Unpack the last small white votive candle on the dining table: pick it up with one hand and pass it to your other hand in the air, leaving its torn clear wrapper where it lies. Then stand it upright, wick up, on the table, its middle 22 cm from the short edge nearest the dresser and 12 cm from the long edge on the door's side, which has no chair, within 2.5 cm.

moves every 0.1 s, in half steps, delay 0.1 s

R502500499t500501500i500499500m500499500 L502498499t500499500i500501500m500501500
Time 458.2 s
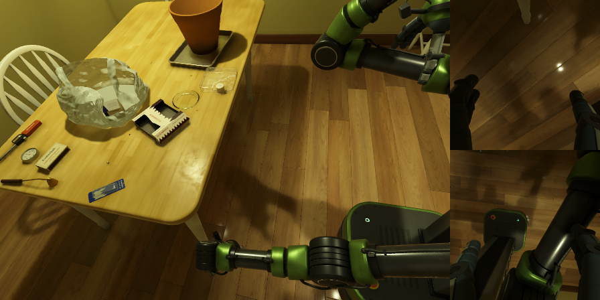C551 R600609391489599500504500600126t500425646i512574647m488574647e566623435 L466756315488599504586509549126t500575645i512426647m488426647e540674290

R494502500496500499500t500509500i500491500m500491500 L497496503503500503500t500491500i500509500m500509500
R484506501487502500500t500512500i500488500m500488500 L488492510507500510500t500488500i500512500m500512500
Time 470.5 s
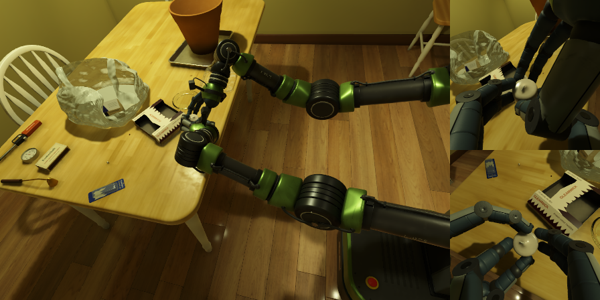C551 R450656406433573487478497598031t500475645i512522647m488525647e559651409 L450657405459532585587542526029t500525645i512479646m488479646e535645316

Rt500493500i500509500m500506500
Ri500507500
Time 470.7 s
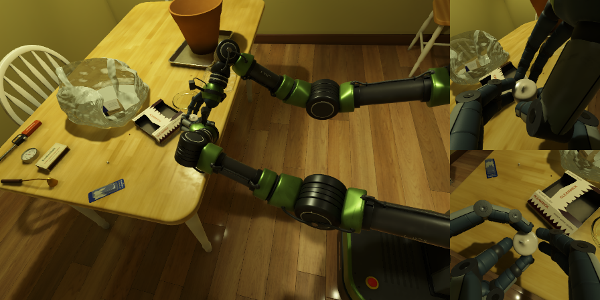C551 R450656406433573487478497598035t500473645i512524647m488527647e559651409 L449657404459532585587542526029t500524645i512478646m488478646e535645316

hold
Rm500501499
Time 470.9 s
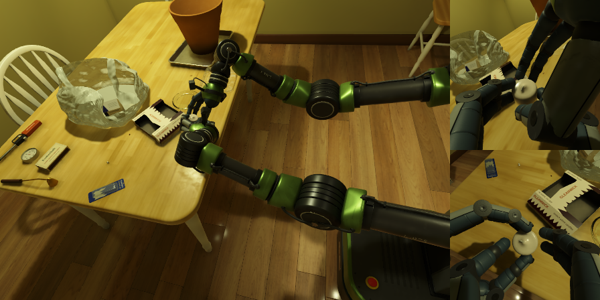C551 R450656406433573487478497598044t500469645i512530647m488531647e559651409 L449657404459532585587542526029t500524645i512478646m488478646e535645316

hold
R509492502
R519482507
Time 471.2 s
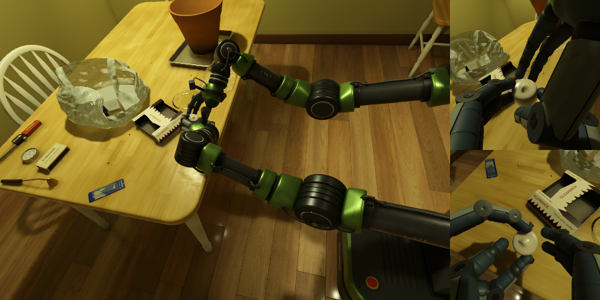C551 R450656406433573487478497598047t500468645i512531647m488531646e559651409 L449657404459532585587542526029t500524645i512478646m488478646e535645316

R534468517
R549452525
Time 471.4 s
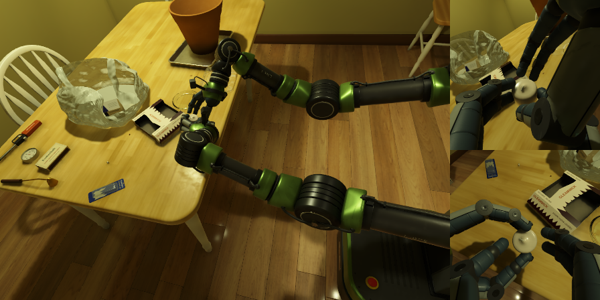C551 R451654407433573487478497598047t500468645i512531647m488532646e559652409 L449657404459532585587542526029t500524645i512478646m488478646e535645316

R558446533502506499500 L500498492499498498500
R561450538502518499500 L494500479501494496500
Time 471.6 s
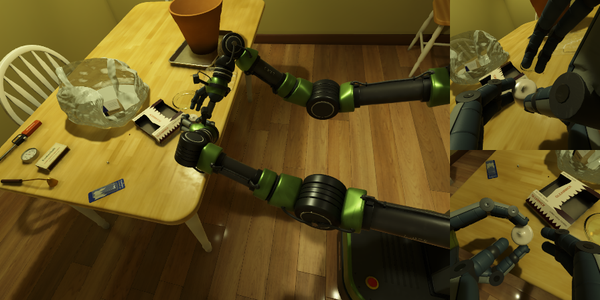C551 R455651409433573488478497598047t500468645i512531647m488532646e560653410 L449657405459532585587542526029t500524645i512478646m488478646e535645316

R563458546500530500500 L479504458504486491500
R567468558500536500500 L464510435506476484500
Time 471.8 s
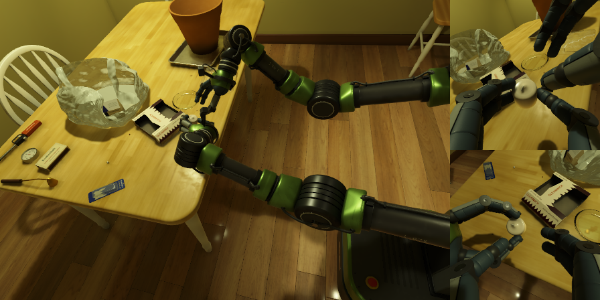C551 R459647412432573491483496598047t500468645i512531647m488532646e561655412 L449657403458532585587541528029t500524645i512478646m488478646e535645315

R570476567500536500500 L454516420508468479500
R566482570500532500500 L450522415510464476500
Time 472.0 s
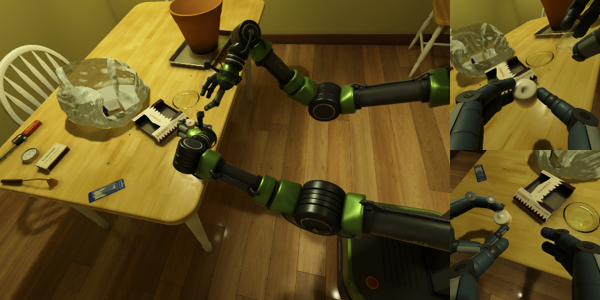C551 R463645415432573496490496599047t500468645i512531647m488532646e563658413 L447658400455533583587538532029t500524645i512478646m488478646e534648313

R557486560500524500500 L453528418510462476500
R544492550500518500500 L458534427510462476500
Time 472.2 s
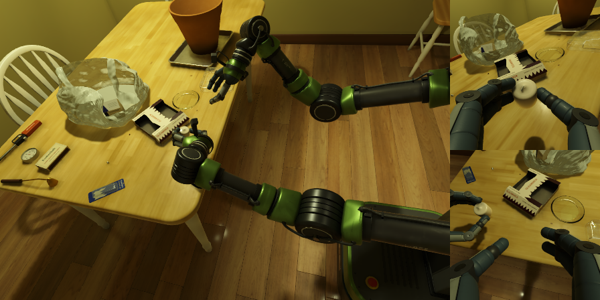C551 R469643423432573503501496600047t500468645i512531647m488532646e565662415 L441660392449534579585530543029t500524645i512478646m488478646e534651310

R531494535500512500500 L463540438509462474500
L470546448509460474500
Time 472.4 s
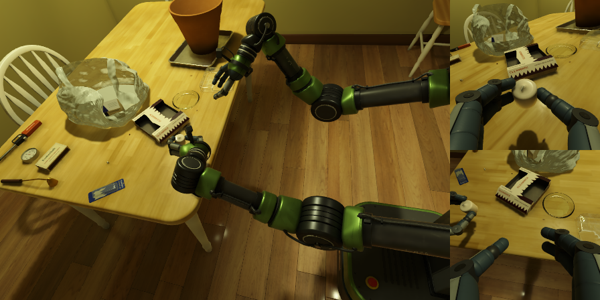C551 R472643426432573506505496600047t500468645i512531647m488532646e566663417 L439662387444536575583525550029t500524645i512478646m488478646e535655307

L478546461510462476500
L486546473508466479500
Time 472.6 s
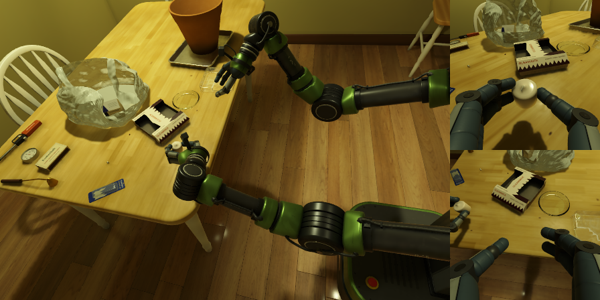C551 R474643428432573508508497600047t500468645i512531647m488532646e567664418 L435666382438539568578516561029t500524645i512478646m488478646e535659305

L491544482508474483500
R502498499 L494544487
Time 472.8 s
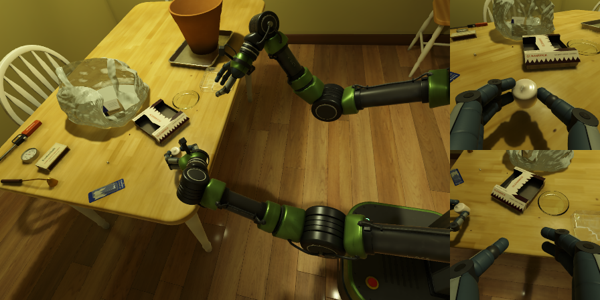C551 R474643428432573508508497600047t500468645i512531647m488532646e567664418 L434670380434541564573510568029t500524645i512478646m488478646e537663305

L498540492503492495500
L501536496
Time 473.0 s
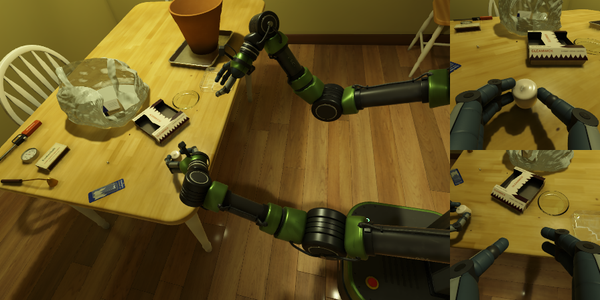C551 R474643428432573508508497600047t500468645i512531647m488532646e567664418 L433673379433542562570508571029t500524645i512478646m488478646e538666304

L503526497
hold
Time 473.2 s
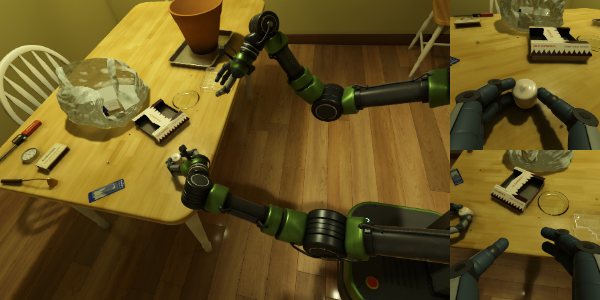C551 R474643429432573508508496600047t500468645i512531647m488532646e567664418 L433677379433542561569507572029t500524645i512478646m488478646e539667304

hold
hold
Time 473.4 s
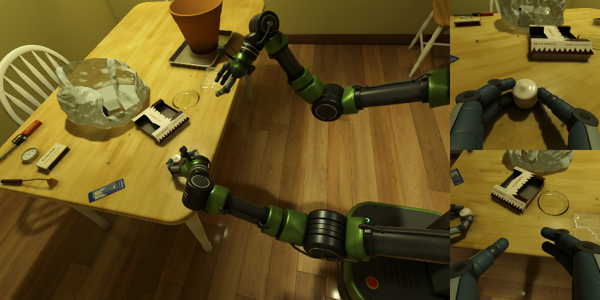C551 R474643429432573508508496600047t500468645i512531647m488532646e567664418 L433677379433542561569507572029t500524645i512478646m488478646e539667304

Lt500494499i500505499m500505499
Lt500499500i500501500m500501500
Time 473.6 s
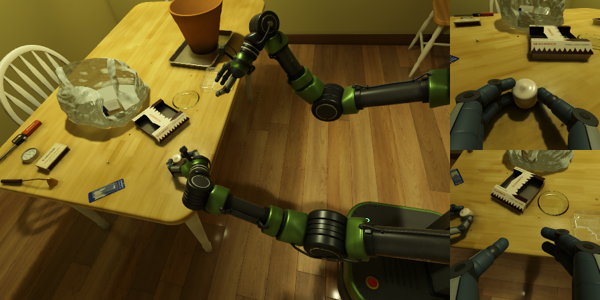C551 R474643428432573508508496600047t500468645i512531647m488532646e567664418 L433677379433542561569507572029t500524645i512478646m488478646e539667304

Lt500501500i500498500m500498500
Lt500502500i500497500m500497500
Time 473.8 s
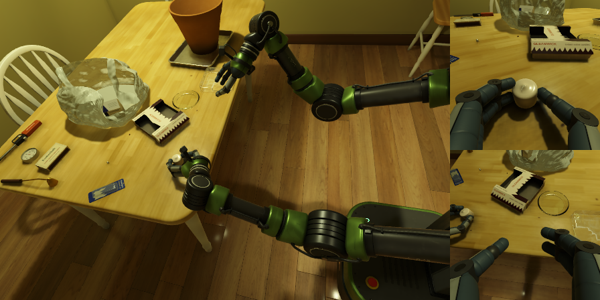C551 R474643428432573508508496600047t500468645i512531647m488532646e567664418 L433677379433542561569507572030t500525645i512478647m488478647e539667304

Lt500503500i500496500m500496500
Lt500508500i500491500m500491500
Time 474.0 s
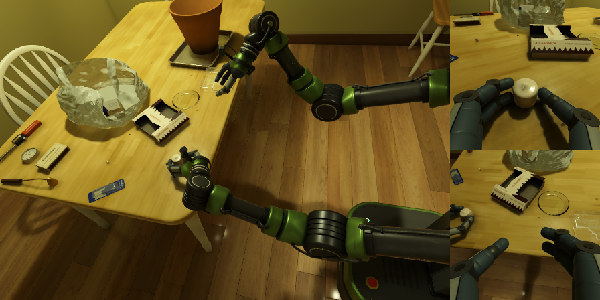C551 R474643429432573508508496600047t500468645i512531647m488532646e567664418 L433678379433542561569507572034t500527645i512475647m488476647e539668304

Lt500511500i500489500m500489500
Lt500508500
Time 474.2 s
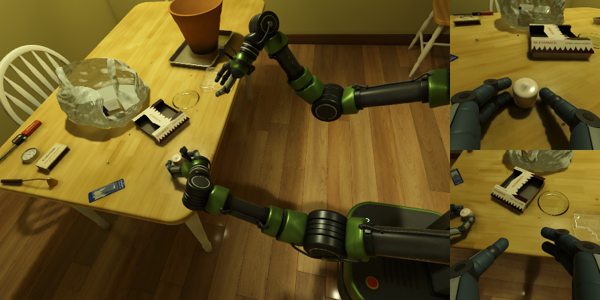C551 R474643429432573508508496600047t500468645i512531647m488532646e567664418 L433678379433542561569507572039t500529645i512473647m488473647e539668304

hold
Lt500501500
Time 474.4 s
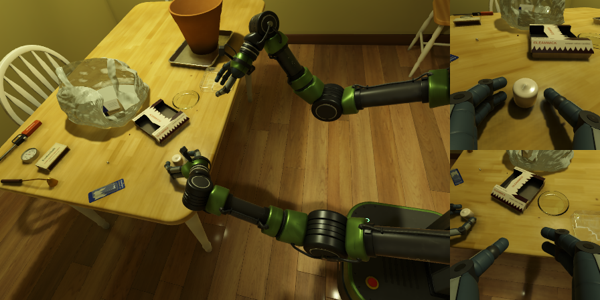C551 R474643428432573508508496600047t500468645i512531647m488532646e567664418 L433678379433542561569507572054t500537645i512465647m488465647e539668304

L507494494
L516484485
L531474472
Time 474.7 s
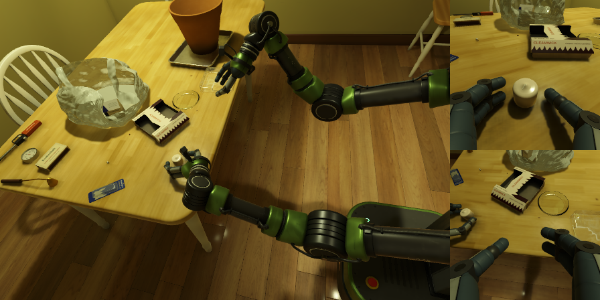C551 R474643428432573508508496600047t500468645i512531647m488532646e567664418 L433678379433542561569507572055t500537645i512464647m488465647e539668304

L546462457
L560448447
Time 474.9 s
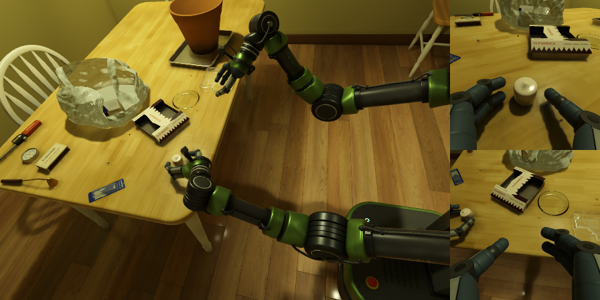C551 R474643429432573508508497600047t500468645i512531647m488532646e567664418 L435676377433542561569507572055t500537645i512464647m488464647e540670303

L569434438
L571418436
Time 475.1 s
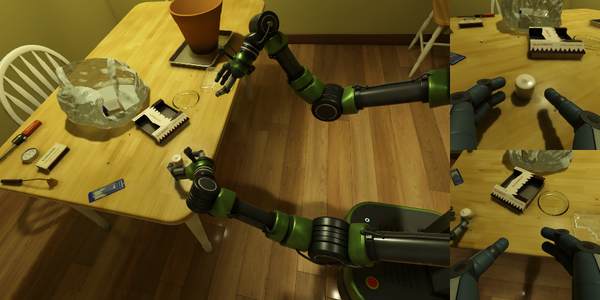C551 R474643429432573508508497600047t500468645i512531647m488532646e567664418 L439673373433542561569507572055t500537645i512464647m488464647e542675301

L568404439
L556404450
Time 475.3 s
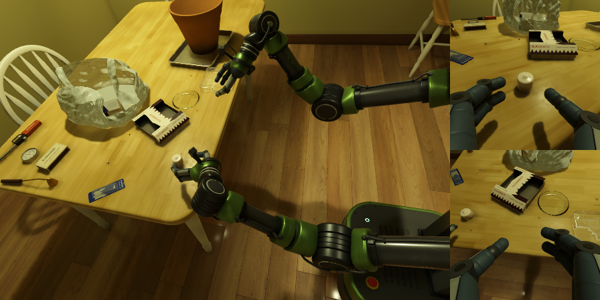C551 R474643428432573508508497600047t500468645i512531647m488532646e567664418 L444667369433542561569507572055t500537645i512464647m488464647e545679299

L543412460
L530434475
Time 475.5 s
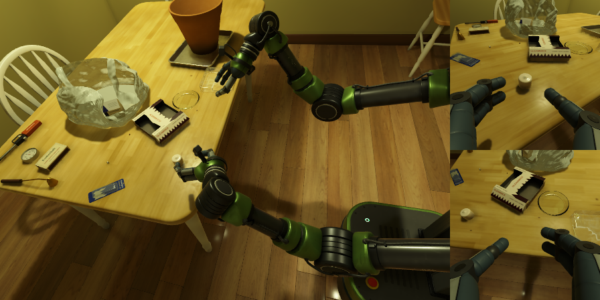C551 R474643428432573508508497600047t500468645i512531647m488532646e567664418 L449660364433542561569507572055t500537645i512464647m488464647e545680297

hold
L508480493
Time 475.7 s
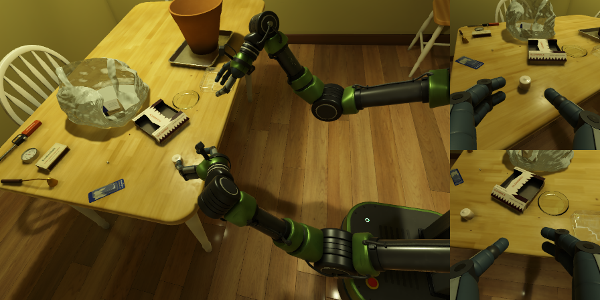C551 R474643428432573508508496600047t500468645i512531647m488532646e567664418 L451654362433542561569507572055t500537645i512464647m488464647e545679297

hold
hold
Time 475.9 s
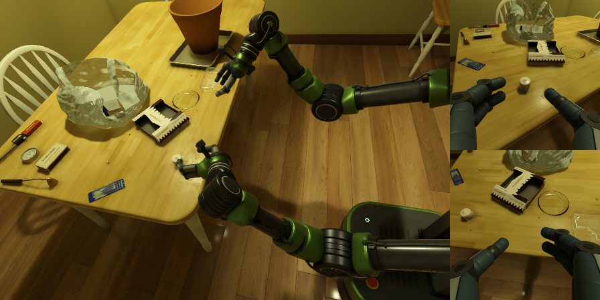C551 R474643428432573508508496600047t500468645i512531647m488532646e567664418 L452652361433542561569507572055t500537645i512464647m488464647e544679296

hold
hold
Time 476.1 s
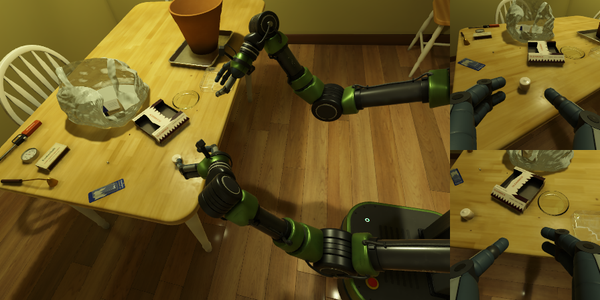C551 R474643428432573508508496600047t500468645i512531647m488532646e567664418 L452652361433542561569507572055t500537645i512464647m488464647e544679296

hold
hold
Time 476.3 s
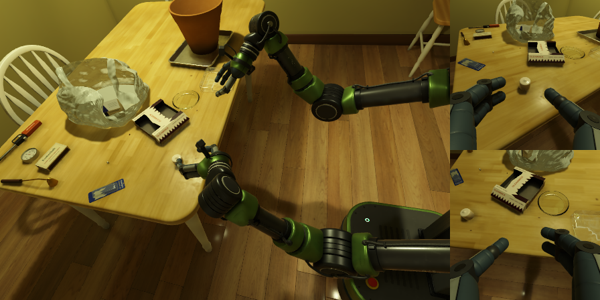C551 R474643428432573508508496600047t500468645i512531647m488532646e567664418 L452652361433542561569507572055t500537645i512464647m488464647e544679296

hold
hold
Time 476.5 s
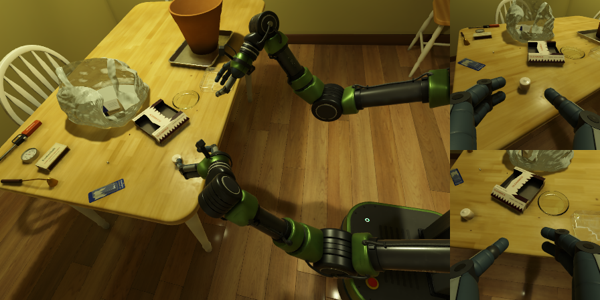C551 R474643428432573508508496600047t500468645i512531647m488532646e567664418 L452652361433542561569507572055t500537645i512464647m488464647e544679296

hold
hold
